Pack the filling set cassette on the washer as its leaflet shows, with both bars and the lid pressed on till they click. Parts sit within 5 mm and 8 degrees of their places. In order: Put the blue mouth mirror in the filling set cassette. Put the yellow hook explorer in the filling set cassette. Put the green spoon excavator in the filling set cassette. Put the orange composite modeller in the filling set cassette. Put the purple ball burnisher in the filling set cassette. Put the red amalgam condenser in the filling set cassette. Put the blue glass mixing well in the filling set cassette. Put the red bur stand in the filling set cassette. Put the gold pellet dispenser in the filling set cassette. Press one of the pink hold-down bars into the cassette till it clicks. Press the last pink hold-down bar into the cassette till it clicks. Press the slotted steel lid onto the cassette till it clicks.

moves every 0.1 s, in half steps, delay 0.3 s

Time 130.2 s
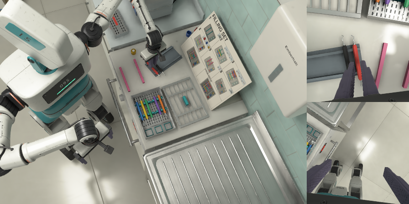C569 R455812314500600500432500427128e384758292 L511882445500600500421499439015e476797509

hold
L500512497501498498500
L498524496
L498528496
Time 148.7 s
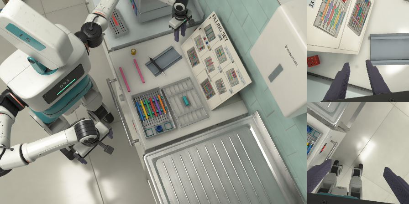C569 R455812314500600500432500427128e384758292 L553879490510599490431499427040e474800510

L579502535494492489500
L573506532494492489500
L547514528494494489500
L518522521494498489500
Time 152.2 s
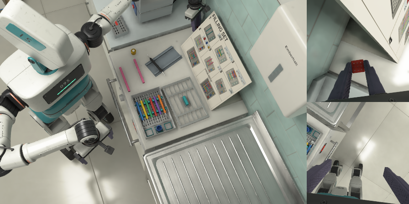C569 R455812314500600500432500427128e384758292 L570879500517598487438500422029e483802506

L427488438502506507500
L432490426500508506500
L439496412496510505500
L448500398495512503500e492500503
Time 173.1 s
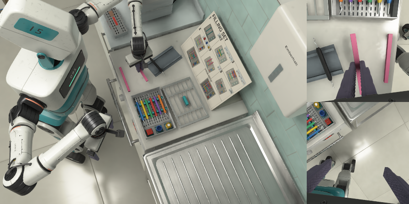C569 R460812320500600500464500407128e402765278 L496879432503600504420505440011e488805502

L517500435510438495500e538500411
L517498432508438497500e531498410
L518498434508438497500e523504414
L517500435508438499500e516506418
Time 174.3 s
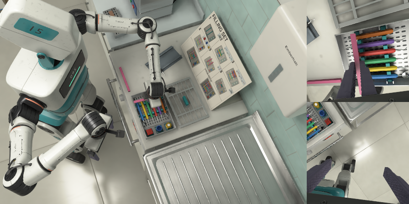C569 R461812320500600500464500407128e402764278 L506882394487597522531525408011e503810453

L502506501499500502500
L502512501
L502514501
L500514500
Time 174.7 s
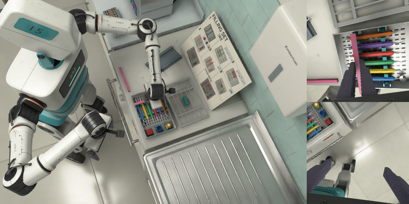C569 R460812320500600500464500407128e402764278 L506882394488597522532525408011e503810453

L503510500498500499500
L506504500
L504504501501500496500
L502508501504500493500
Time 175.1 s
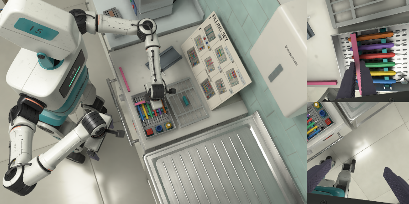C569 R460812320500600500464500407128e402764278 L507886394487597521532524408011e502812453

L501508498
L501504496498500499500
L501504498486500495500
L500504500474500490500
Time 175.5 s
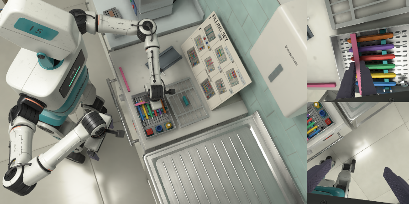C569 R460812320500600500464500407128e402764278 L507887394491597522533524409011e502812452

L499506502471500491500
L499506502473500492500
L499510502483500495500
L499516502
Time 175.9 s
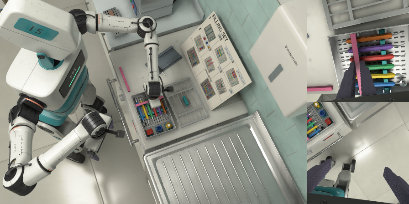C569 R460812320500600500464500407128e402764278 L507888394496599510534510406011e502813463

L499522502
L499526502e501502496
L499526502e501502496
L499524502e500508497
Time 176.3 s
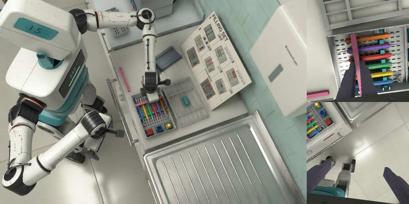C569 R460812320500600500464500407128e402764278 L507888394500600499534499406011e501814469

L499512502
L499500502
L499498502
hold
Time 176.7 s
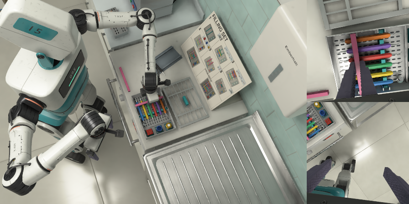C569 R460812320500600500464500407128e402765278 L507888394500600499534499406011e501813469

hold
hold
L499498502502500501513
hold
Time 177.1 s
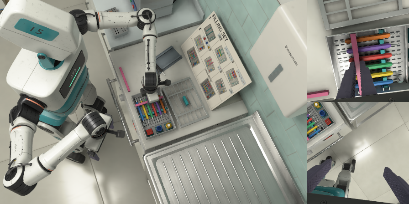C569 R461812320500600500464500407128e402765278 L507888394499600499534499406011e501813469

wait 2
L500498500500500500500
hold
L500498500
L500480500
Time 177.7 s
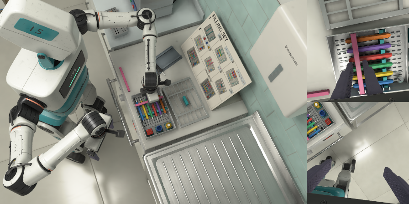C569 R460812320500600500464500407128e402765278 L507888394499600499534500406024e501813469

L497464503500504500500
L482464521500526503500
L463474539500548506500
L455486548499560507500
L452496551499566507500
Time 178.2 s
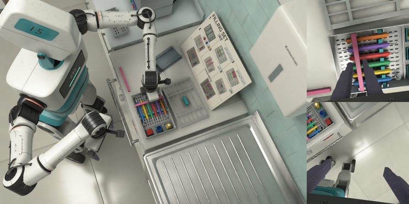C569 R460812320500600500464500407128e402765278 L506883395499600499530500405024e501810471

L451500550501566508500e488492540
L451502550503566508500
L452500551505566507500
L451500553505566507500
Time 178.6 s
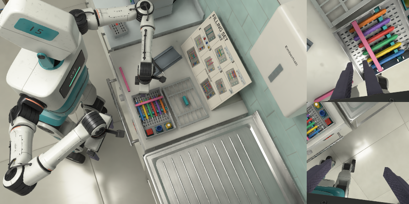C569 R460812320500600500464500407128e402765278 L496880405494600500484499401024e498809481

L451500550505566507500
L451502550506564505500
L454504550506562505500
L458508545507558504500
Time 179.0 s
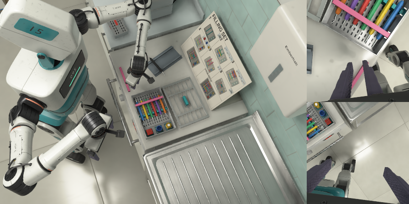C569 R460812320500600500464500407128e402765278 L485880416491599506438500422024e496808487

L469516532506542502500
L480522520503526503500
L492516509502512501500
hold
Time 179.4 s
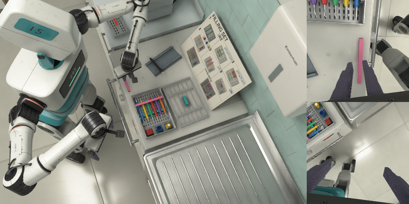C569 R460812320500600500464500407128e402765278 L476881426493599514410500457024e495809490

hold
hold
L500514500e501500496
L500530500502498501500
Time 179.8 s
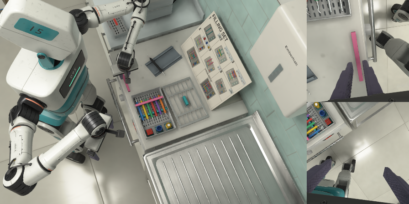C569 R460812320500600500464500407128e402765278 L474884428494599516407500464024e494810490

L500534500
L498534499500500500500
L498528499
L500520500
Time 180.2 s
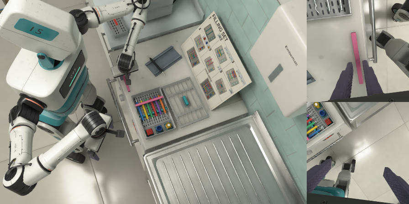C569 R461812320500600500464500407128e402765278 L474889428493598516407499463024e495812490

L501510498
L500504500
hold
hold
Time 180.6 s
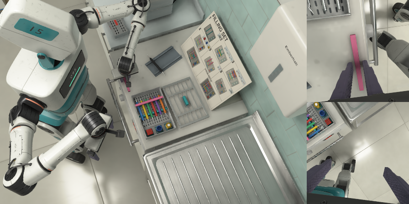C569 R461812320500600500464500407128e402765278 L474894428493598516407500464024e495814489

L500500500500500500476
hold
hold
hold
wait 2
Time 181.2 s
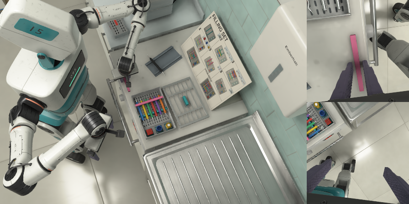C569 R460812320500600500464500407128e402765278 L474894428493598516407500464018e494815489

L500496500
L500480500
L501460498500498500500
L509440489501492498500
L517432478503482497500
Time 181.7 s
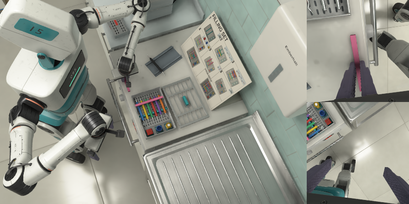C569 R461812320500600500464500407128e402765278 L474893428493598516407500464011e494814489

L533452457504462495500
L547480440505446494500e523484440
L554494433508440494500
L554498430508438494500
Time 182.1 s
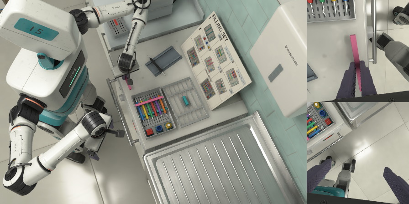C569 R460812320500600500464500407128e402765278 L478880423493598517414502449011e497809485

L554500430508438494500
L552502431508438494500
L554500430508440494500
L554500430508440497500
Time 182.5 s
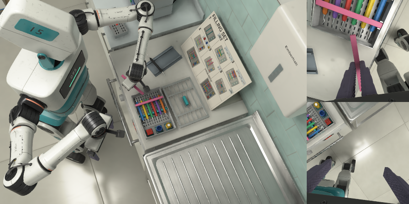C569 R460812320500600500464500407128e402765278 L490879408488597519447510416011e502808469

L555500431508438497500
L554502433508438499500
L552504434508442499500
L547506440508448499500e488500426
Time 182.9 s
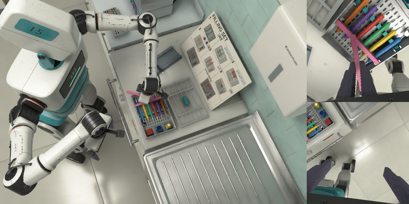C569 R460812320500600500464500407128e402765278 L500879394481596520485517403011e503809453

L534514455506462500500e487500448
L521520473501478498500
L511516491500490497500
hold
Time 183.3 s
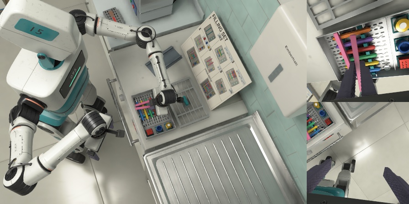C569 R461812320500600500464500407128e402765278 L511879381472594517526524406011e501809437

hold
hold
L499506502
L497514500499502502500
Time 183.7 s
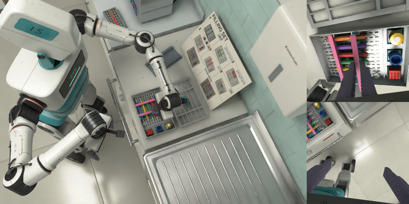C569 R460812320500600500464500407128e402765278 L513882379472595515532524409011e500810436

L497516500
L500512500
L504508501
L506506502
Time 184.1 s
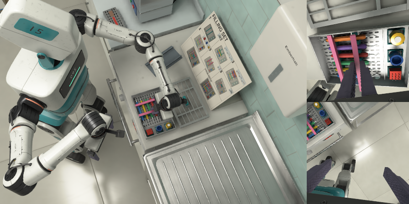C569 R461812320500600500464500407128e402765278 L512884379471595515531524408011e500811436

L504506501501500496500
L500508500504500493500
L500506497
L501504496498500499500
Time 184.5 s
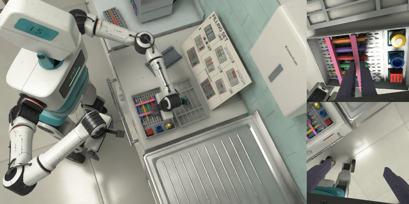C569 R461812320500600500464500407128e402765278 L513886379472595515531524408011e500812436

L501504498487500497500
L500506500475500492500
L499506502470500489500
L499506502471500491500
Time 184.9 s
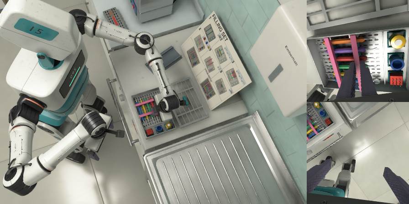C569 R460812320500600500464500407128e402765278 L513887378475596515533523408011e501812439

L499510502483500495500
L499516502
L499522502
L499526502502500501500
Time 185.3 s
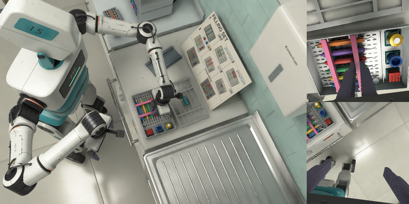C569 R460812320500600500464500407128e402765278 L513888379483598494534500406011e502814454

L499526502
L499524502
L499512502
L499500502
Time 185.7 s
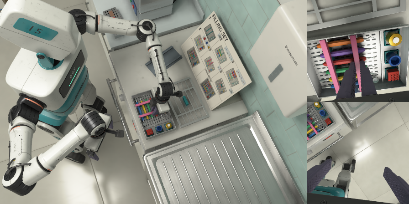C569 R460812320500600500464500407128e402765278 L513888379483598493534499406011e502814454

L499498502
hold
hold
hold
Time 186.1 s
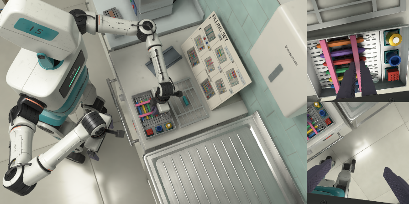C569 R461812320500600500464500407128e402765278 L513888379483598493534499406011e502814455

L499498502502500501513
hold
hold
hold
L500496500
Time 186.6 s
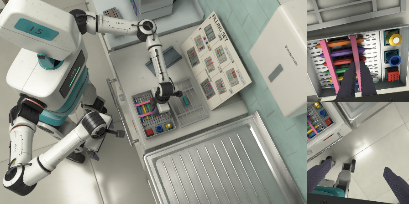C569 R461812320500600500464500407128e402765278 L513888379483598494534500406019e502814454

L500480500
L504464501500504500500
L525464508500526497500e502474494
L548472518501548493500e503472484
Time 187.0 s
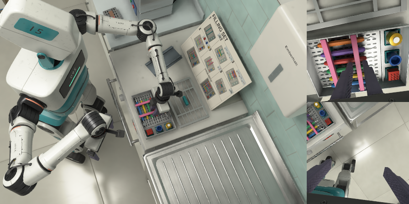C569 R461812320500600500464500407128e402765278 L513886379482598494534500406024e502813454

L560484523501558493500
L563494526501562493500
L564498524499566492500
L564498524497566492500
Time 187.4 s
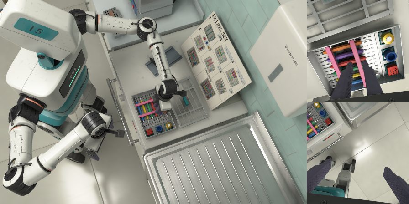C569 R460812320500600500464500407128e402765278 L520880381485599498510500400024e503809452

L565498526497564492500
L565498526497564492500
L564498524497566492500e501488496
L564498524495566493500
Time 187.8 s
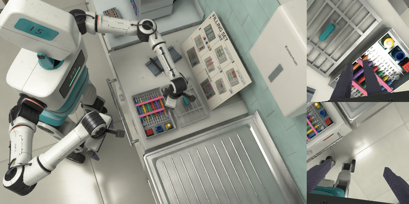C569 R460812320500600500464500407128e402765278 L534879387490600503462499408024e503808450

L561500524494562495500
L555506522494556495500
L541512514495542496500
L525516508497528497500
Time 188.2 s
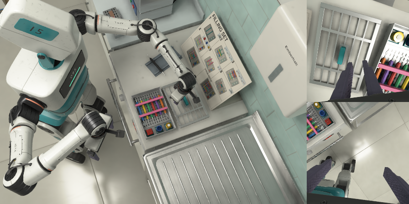C569 R460812320500600500464500407128e402765278 L549879394497600502419499441024e503807449

L512512505
L504504501
hold
hold
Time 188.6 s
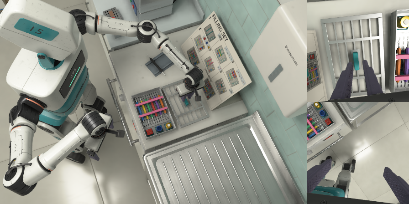C569 R461812320500600500464500407128e402765278 L556881396499600500408499461024e503808449

hold
L500514500501502498510
L500528500501504498500
L499536502
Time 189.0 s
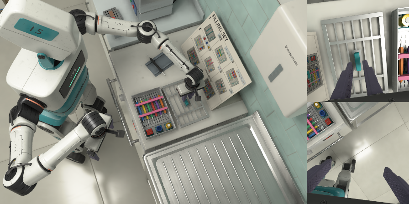C569 R460812320500600500464500407128e402765278 L556882396499600500408499461024e503808449

L502534501
L500528500
L498522499
L500512500
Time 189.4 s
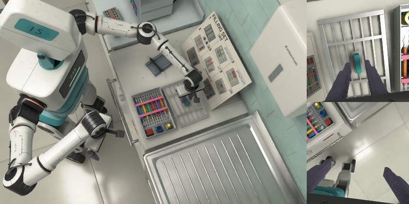C569 R461812320500600500464500407128e402765278 L556888396500600500407500463034e502812448

hold
hold
hold
L500500500500500500466
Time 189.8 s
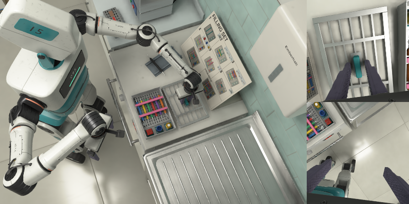C569 R461812320500600500464500407128e402765278 L556891396500600500407500463034e502813447

hold
hold
hold
hold
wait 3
